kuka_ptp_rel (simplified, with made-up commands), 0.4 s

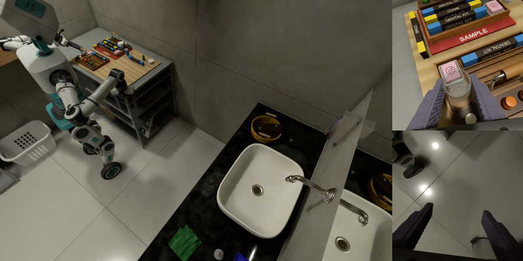R joints 76 105 -62 121 -79 100 -29, 278 -470 1033, 0 0 -100, 74 -67 0, 87. L joints 102 119 -111 109 -86 41 -19, 383 570 939, 67 -5 -74, -8 -100 0, 45. Torso joints 386. Base. Camera -34 -1420 2007, 42 43 -80, 73 -68 1

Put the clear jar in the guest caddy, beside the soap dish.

R: PTP_REL {A1 0.03, A2 0.03, A3 0.05, A4 0.04, A5 0.04, A6 0.05, A7 0.02}
L: PTP_REL {A1 -0.36, A2 -0.62, A3 -3.50, A4 -1.31, A5 0.53, A6 -3.70, A7 -1.71}
L: GRIP(42.2)
